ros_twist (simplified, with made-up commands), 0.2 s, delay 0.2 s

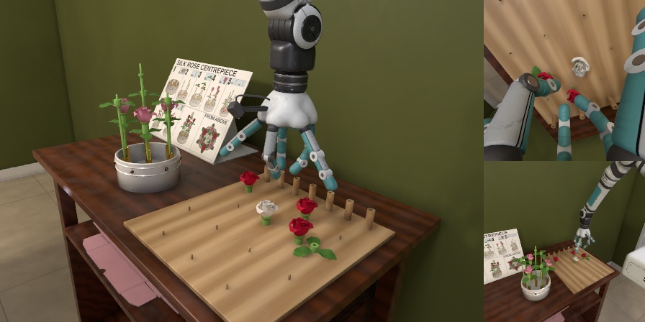R 618 -59 154, 0 1 -100, 98 20 0, 30, tips 0 -23 146, 113 -36 129, 14 19 146, -14 19 146, -113 -37 129. Base. Camera 135 -471 418, 63 69 -37, 75 -66 3

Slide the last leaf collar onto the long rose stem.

twist: {linear: {x: 0.017, y: -0.148, z: -0.175}, angular: {x: 0.02, y: -0.01, z: -0.36}}
gripper: {position: 0.030}
thumb: {thumb_x: 0.000, thumb_y: 0.000, thumb_z: 0.000}
index: {index_x: 0.000, index_y: 0.000, index_z: 0.000}
middle: {middle_x: 0.000, middle_y: 0.000, middle_z: 0.000}
ring: {ring_x: 0.000, ring_y: 0.000, ring_z: 0.000}
little: {little_x: 0.000, little_y: 0.000, little_z: 0.000}
cmd_vel: {linear: {x: 0.000, y: 0.000}, angular: {z: 0.00}}
